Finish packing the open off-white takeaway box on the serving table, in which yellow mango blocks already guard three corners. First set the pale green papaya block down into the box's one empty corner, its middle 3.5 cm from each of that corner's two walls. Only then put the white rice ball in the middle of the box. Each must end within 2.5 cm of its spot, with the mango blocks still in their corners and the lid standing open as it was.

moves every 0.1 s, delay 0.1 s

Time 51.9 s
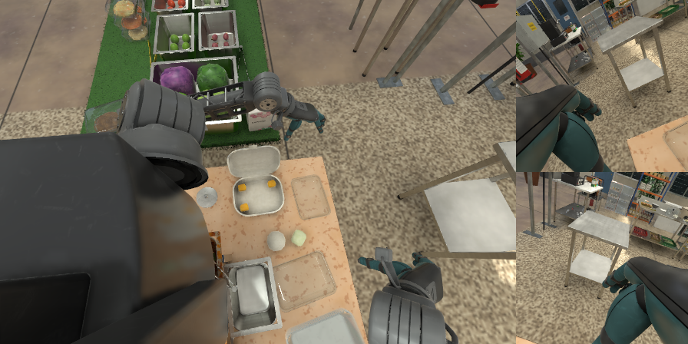C569 R574624246502596529600497503096t515488623i521606624m504606625r487607622e540613147 L539652343512599490403510478096t515512623i521394624m504394625r487393622e421624336

hold
R500497500 L500498500
R500491500e500491500 L500491500e500491500
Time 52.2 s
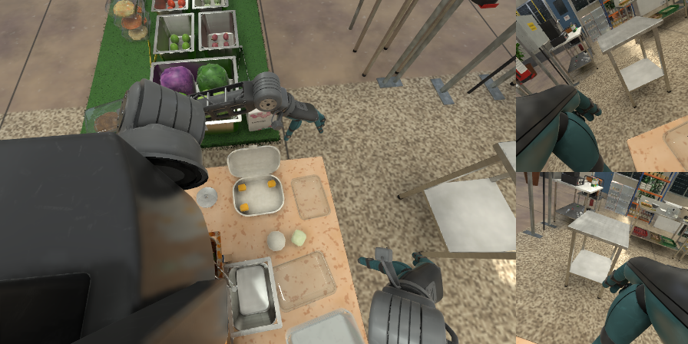C569 R574624246502596529600497503096t515488623i521606624m504606625r487607622e540613147 L539652343512599490403510478096t515512623i521394624m504394625r487393622e421624336

R500482500e500482500 L500482500e500482500
R500475500e500476500 L500474500e500476501
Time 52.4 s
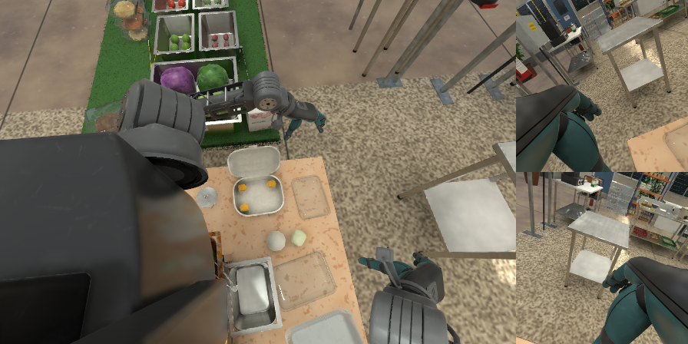C569 R574623246503596529600497503096t515488623i521606624m504606625r487607622e540614147 L539651342512599490403510478096t515512623i521394624m504394625r487393622e422625336

R500473500e501476501 L500473500e501477501
R500474500e501476501 L500475500e501477501
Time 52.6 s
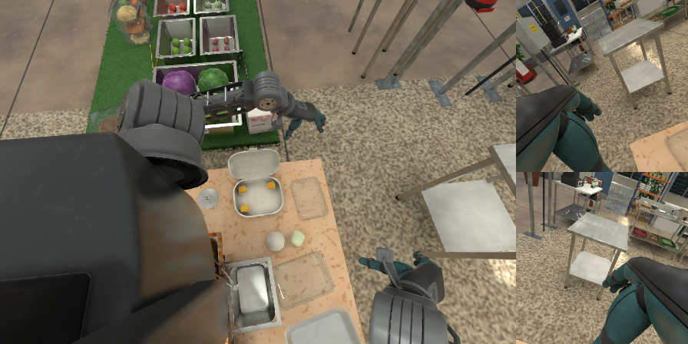C569 R574623246503596529600497503096t515488623i521606624m504606625r487607622e540614147 L539651342512599490403510478096t515512623i521394624m504394625r487393622e421625336

R500476500e501477501 L500476500e500477500
R500478500e500478500 L500478500e500478500
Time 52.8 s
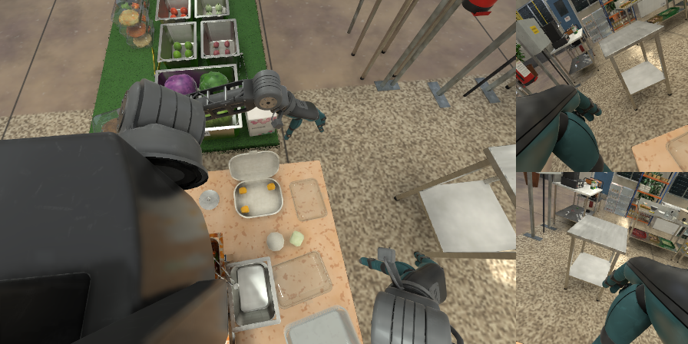C569 R574622246503596529600497503096t515488623i521606624m504606625r487607622e540614147 L539650342512599490403510478096t515512623i521394624m504394625r487393622e422625336

R500480500e500479500 L500479500e500478500
R500485501e498481498 L500485500e499479498
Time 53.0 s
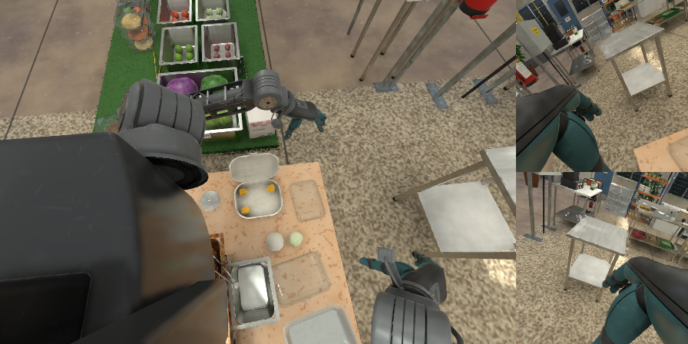C569 R574622246502596529600497503096t515488623i521606624m504606625r487607622e540613147 L539650343512599490403510478096t515512623i521394624m504394625r487393622e422625336

hold
hold
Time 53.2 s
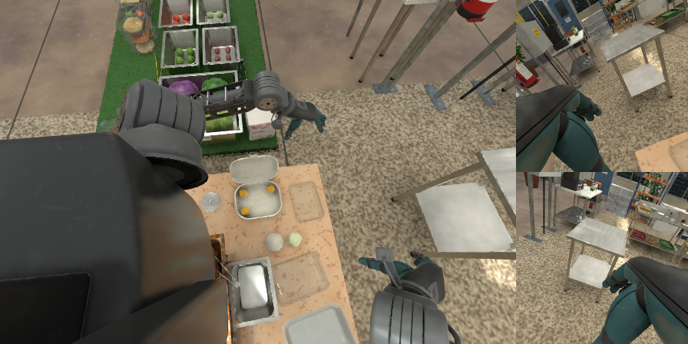C569 R574623246503596529600497503096t515488623i521606624m504606625r487607622e540614147 L539651342512599490403510478096t515512623i521394624m504394625r487393622e421625336

hold
hold
